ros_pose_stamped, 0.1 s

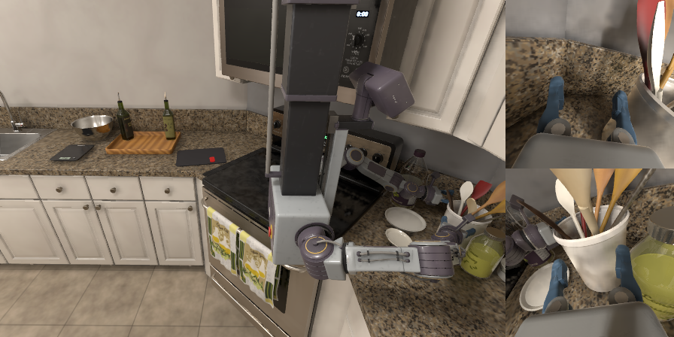R 596 -3 137, 74 66 -14, 67 -75 0, 72. L 698 169 134, 97 -23 -6, -23 -97 0, 72. Base. Camera -154 -750 794, 1 87 -50, 100 0 1
right_pose: {position: {x: 0.5958, y: -0.0034, z: 0.1374}, orientation: {x: -0.706, y: -0.270, z: -0.612, w: 0.233}}
right_gripper: {position: 0.0720}
left_pose: {position: {x: 0.6976, y: 0.1686, z: 0.1342}, orientation: {x: 0.722, y: -0.084, z: 0.682, w: 0.079}}
left_gripper: {position: 0.0720}
base: {forward: 0.0000, left: 0.0000, turn_left: 0.000}

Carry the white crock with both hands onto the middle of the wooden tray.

right_pose: {position: {x: 0.5968, y: -0.0030, z: 0.1371}, orientation: {x: -0.706, y: -0.269, z: -0.612, w: 0.233}}
left_pose: {position: {x: 0.6995, y: 0.1685, z: 0.1353}, orientation: {x: 0.722, y: -0.085, z: 0.682, w: 0.079}}
base: {forward: -0.0001, left: 0.0000, turn_left: 0.000}
